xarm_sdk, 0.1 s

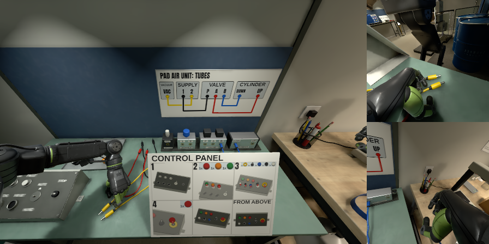R 358 -503 309, 20 21 -96, 71 -71 -1, 11, tips 17 28 106, 17 66 107, 6 44 74, -10 40 66, -21 39 60. L 315 301 2, -37 30 -88, 64 77 -1, 15, tips 17 -26 107, 17 -68 108, 6 -43 74, -10 -40 66, -22 -39 60. Base. Head 0 37. Camera 109 0 577, 80 1 -60, 1 -100 0
right.set_servo_cartesian([357.6, -502.8, 308.8, -179.3, -16.8, 44.9])
right.set_gripper_position(101)
right.move_thumb(17.4, 28.4, 106.3)
right.move_index(17.4, 66.0, 107.3)
right.move_middle(6.4, 43.6, 73.7)
right.move_ring(-9.7, 39.9, 66.0)
right.move_little(-21.4, 38.9, 60.0)
left.set_servo_cartesian([315.5, 300.9, 2.0, -179.6, -28.8, 139.9])
left.set_gripper_position(129)
left.move_thumb(17.5, -26.1, 106.5)
left.move_index(17.1, -67.8, 108.2)
left.move_middle(6.3, -43.4, 74.0)
left.move_ring(-9.6, -39.8, 65.7)
left.move_little(-21.5, -39.4, 59.8)
base.move(0.0, 0.0, 0.0)
head.move(0.3, 37.0)

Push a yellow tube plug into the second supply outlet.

right.set_servo_cartesian([357.3, -503.1, 308.8, -179.3, -16.8, 44.9])
right.set_gripper_position(105)
right.move_thumb(16.6, 27.7, 106.7)
right.move_index(17.4, 65.7, 107.3)
right.move_middle(6.4, 43.8, 73.9)
right.move_ring(-9.7, 39.9, 66.1)
right.move_little(-21.2, 38.8, 60.0)
left.set_servo_cartesian([315.3, 301.0, 0.8, -179.7, -28.8, 139.8])
left.set_gripper_position(131)
left.move_thumb(17.3, -26.2, 106.7)
left.move_index(16.9, -67.7, 108.4)
left.move_middle(6.3, -43.6, 74.0)
left.move_ring(-9.6, -39.9, 65.4)
left.move_little(-21.4, -39.4, 60.0)
